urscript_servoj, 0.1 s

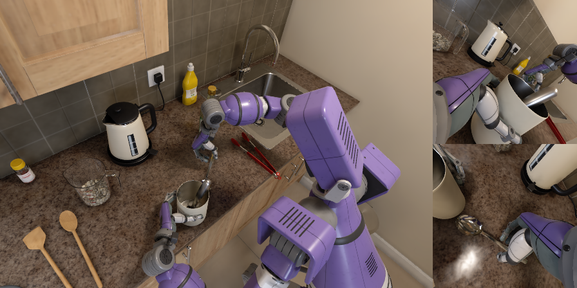R joints 134 -1 -91 65 101 -89 31, 497 102 82, -45 -30 -84, 68 50 -54, 26, tips 15 27 124, 24 67 125, 7 67 125, -10 40 66. L joints 16 43 40 116 113 -72 27, 401 289 80, 1 -96 -30, -100 0 0, 96, tips 15 19 118, 21 -99 126, 4 -99 126, -13 -98 121. Torso joints 364. Camera 76 569 894, 43 -50 -76, -67 -74 10
servoj([2.3344, -0.0213, -1.5956, 1.1366, 1.7619, -1.5578, 0.5396]) # right
rq_move(187) # right
set_thumb([0.015, 0.027, 0.124]) # right
set_index([0.024, 0.067, 0.125]) # right
set_middle([0.007, 0.067, 0.125]) # right
set_ring([-0.010, 0.040, 0.066]) # right
servoj([0.2717, 0.7528, 0.6896, 2.0187, 1.9775, -1.2533, 0.4765]) # left
rq_move(0) # left
set_thumb([0.015, 0.019, 0.118]) # left
set_index([0.021, -0.099, 0.126]) # left
set_middle([0.004, -0.099, 0.126]) # left
set_ring([-0.013, -0.098, 0.121]) # left
set_torso([0.364])

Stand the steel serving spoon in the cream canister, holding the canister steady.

servoj([2.3313, -0.0255, -1.6063, 1.1366, 1.7485, -1.5637, 0.5288]) # right
servoj([0.2717, 0.7517, 0.6887, 2.0184, 1.9776, -1.2532, 0.4754]) # left
rq_move(21) # left
set_thumb([0.015, 0.016, 0.119]) # left
set_index([0.020, -0.094, 0.127]) # left
set_ring([-0.013, -0.099, 0.121]) # left
